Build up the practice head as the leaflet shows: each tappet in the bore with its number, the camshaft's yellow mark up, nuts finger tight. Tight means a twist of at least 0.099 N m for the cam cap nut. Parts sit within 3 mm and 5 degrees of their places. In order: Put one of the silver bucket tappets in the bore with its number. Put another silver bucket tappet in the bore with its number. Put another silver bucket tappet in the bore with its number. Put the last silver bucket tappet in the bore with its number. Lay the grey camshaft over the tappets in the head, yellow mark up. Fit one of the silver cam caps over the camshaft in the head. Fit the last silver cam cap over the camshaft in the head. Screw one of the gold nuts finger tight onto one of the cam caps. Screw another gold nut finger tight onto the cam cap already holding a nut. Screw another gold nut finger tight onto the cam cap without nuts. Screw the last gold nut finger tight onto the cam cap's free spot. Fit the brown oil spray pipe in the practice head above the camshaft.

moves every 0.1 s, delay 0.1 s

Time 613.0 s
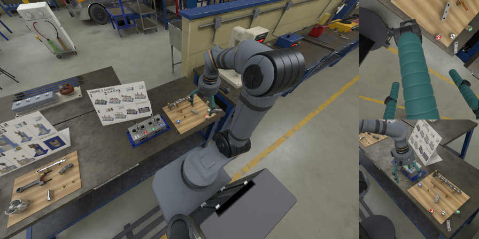C554 R533629370505599511463492593128e546535310

hold
B500498495
B500493482
B500487465
B501481450
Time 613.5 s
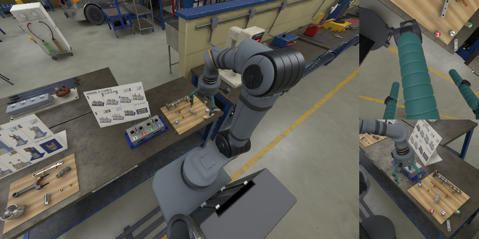C554 R533628370505599511463492593128e546535310

B501478440
B502476434
B504476435
B504478440
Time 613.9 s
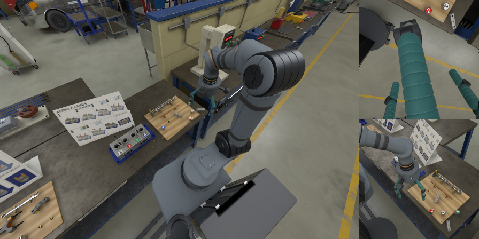C554 R533629370504599511463492593128e544535310

B504482451
B504488466
B502494483
hold
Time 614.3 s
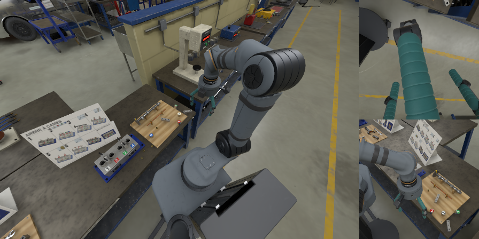C555 R533629370504599510463492593128e545535309

hold
hold
hold
hold
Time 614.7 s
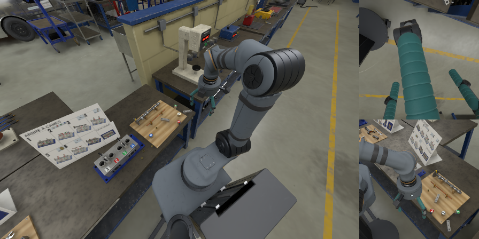C554 R533629370504599511463492593128e547535310

hold
hold
R497490501
R494484503500501500460
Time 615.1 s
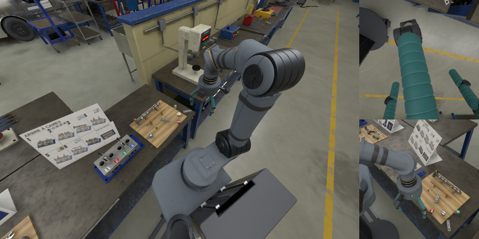C554 R533628370505599510463492593128e546535310

R488498510500508501460
R483519517499514502460
R478533524498517502460
R475539527499519502460
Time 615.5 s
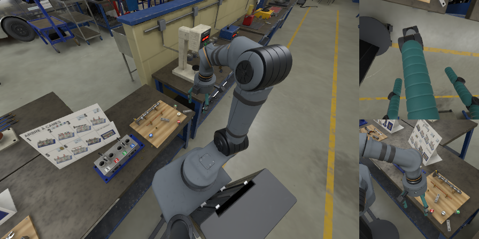C554 R528629375504599509474492596112e543536316

R474541528500519502460
R475540527500519503460
R475541527500519503465
R474541528500519502500
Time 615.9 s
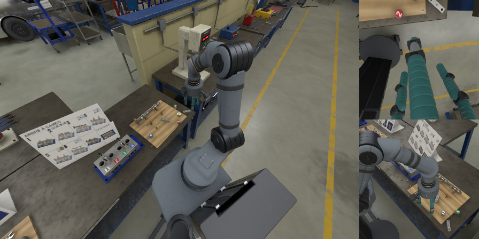C554 R516648388503600505506494600071e534542335

R474541528500519502500
R474541528500519502500
R474541528500519502500e479534535
R475541528500519502500
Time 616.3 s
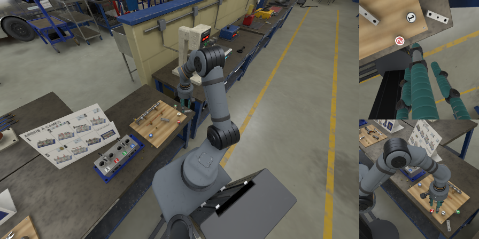C554 R505666400502600502534497594050e523553354

R476540526500518502500
R477537524500517502500
R482531519500513502500
R489523512501508501500
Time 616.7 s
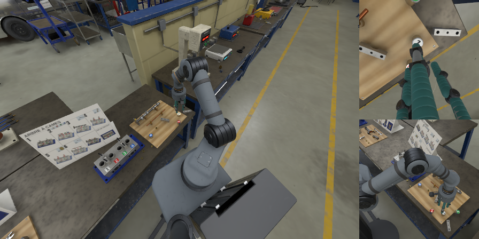C554 R495683410500600500557500582050e513569368

R496514506
R499508502501501501500
R500503501
R500501501
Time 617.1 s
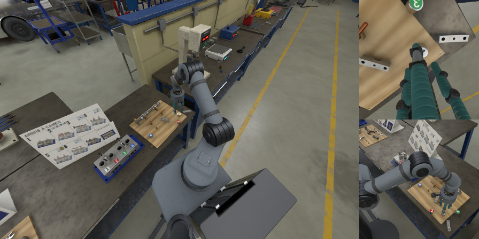C554 R493688413499600500562500579050e510575373

hold
hold
R503510501
R506520501501499499500
R506522501
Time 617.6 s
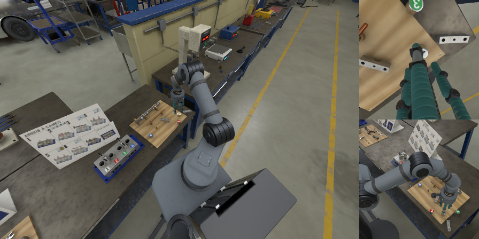C554 R493690413499600501561500579050e511576373

R504518501500499500500
R502515501500499500500
R500513500500499500470
R499508500501501500500
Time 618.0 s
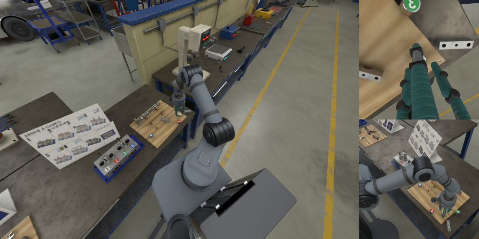C554 R495698413500600501560499580050e510582376

R500503500501502500500
hold
hold
hold
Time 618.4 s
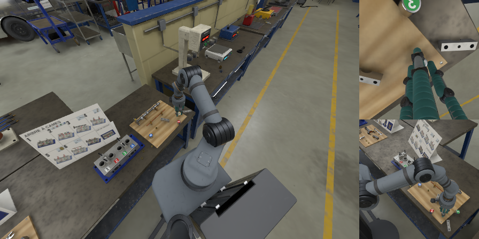C554 R495700413500600501561499579032e510583376

hold
hold
hold
R500488500
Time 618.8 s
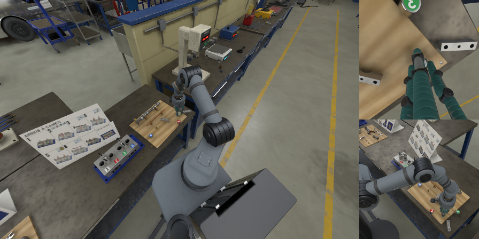C554 R495700413500600501561499579029e510583376

R500475500
R498461498
R495453495
R487453488
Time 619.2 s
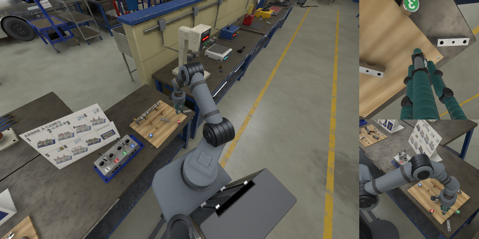C554 R495691413500600502561499579029e511576373

R478459480
R468470472
R463482466e482485477
R461490463e479491479
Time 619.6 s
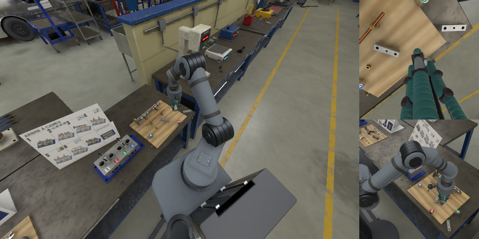C554 R488674407500600502561498579029e508563363

R460492463e479492479
R459493463
R460494463
R460494463499500500500
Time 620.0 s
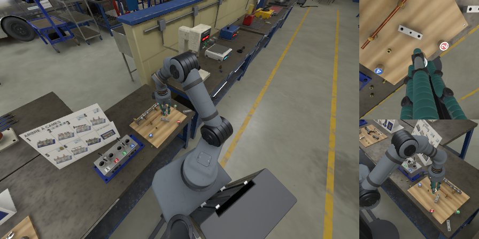C554 R469669389500600502561498579029e499558354

R461494463
R460493463
R460493463
R460493463
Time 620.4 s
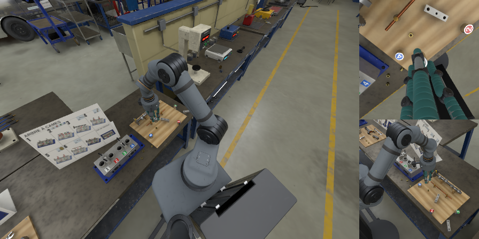C554 R451666373500600501561499579029e489556345

R460493464
R460493464
R460494463
R461494463e476505482
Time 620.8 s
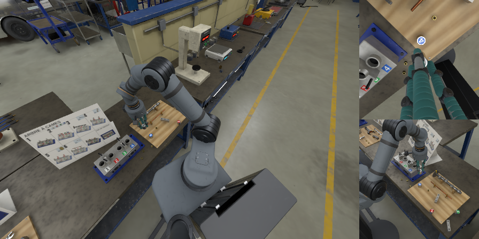C554 R436664359500600501561499579029e478556338

R461493463e476508482
R461493463
R460494463
R460494464
